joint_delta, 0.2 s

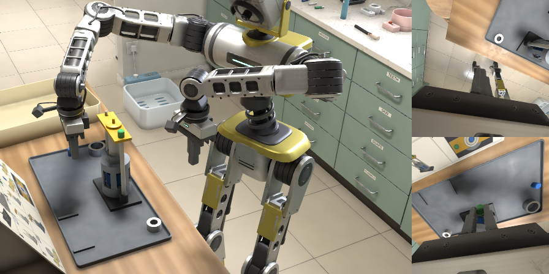R joints 107 44 -119 85 -76 74 65, 508 -270 990, 0 0 -100, -50 -87 0, 17. L joints 121 25 -114 104 -65 76 -122, 408 76 1079, 0 1 -100, -21 -98 -1, 0. Torso joints 464. Camera 1332 833 1909, -66 -52 -54, -64 77 4

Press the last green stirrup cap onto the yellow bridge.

R575511507512539570527483 L500500500501499499501500
